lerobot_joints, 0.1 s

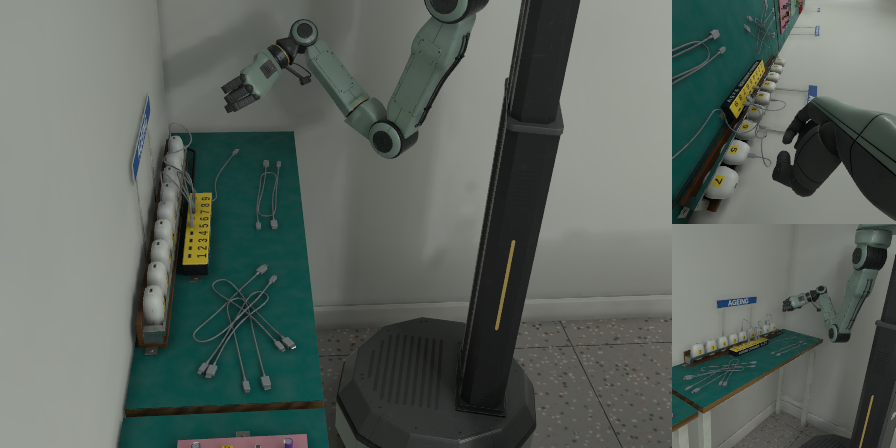R joints 27 13 115 61 -95 -112, 618 -50 222, 80 9 -59, -6 100 7, 5, tips 21 39 128, 24 74 131, 8 52 89, -13 48 79. Torso joints 656. Base. Camera 91 1732 1114, 11 -82 -56, -99 -16 4
{"j1.pos": 27.5, "j2.pos": 12.9, "j3.pos": 115.4, "j4.pos": 61.4, "j5.pos": -94.6, "j6.pos": -112.5, "grip.pos": 4, "thumb_x.pos": 21.5, "thumb_y.pos": 39.2, "thumb_z.pos": 128.1, "index_x.pos": 24.4, "index_y.pos": 73.8, "index_z.pos": 130.8, "middle_x.pos": 8.1, "middle_y.pos": 52.4, "middle_z.pos": 88.8, "ring_x.pos": -13.2, "ring_y.pos": 48.4, "ring_z.pos": 79.1, "t1.pos": 655.7, "forward.pos": 0.0, "left.pos": 0.0, "turn_left.pos": 0.0}

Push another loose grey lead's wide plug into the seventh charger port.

{"j1.pos": 25.6, "j2.pos": 10.5, "j3.pos": 116.1, "j4.pos": 57.4, "j5.pos": -89.3, "j6.pos": -100.1, "grip.pos": 6, "thumb_x.pos": 21.5, "thumb_y.pos": 38.1, "thumb_z.pos": 128.2, "index_x.pos": 23.8, "index_y.pos": 75.6, "index_z.pos": 131.0, "middle_x.pos": 8.1, "middle_y.pos": 52.5, "middle_z.pos": 89.1, "ring_x.pos": -13.3, "ring_y.pos": 48.4, "ring_z.pos": 79.6, "t1.pos": 655.7, "forward.pos": 0.2, "left.pos": 0.0, "turn_left.pos": 0.0}
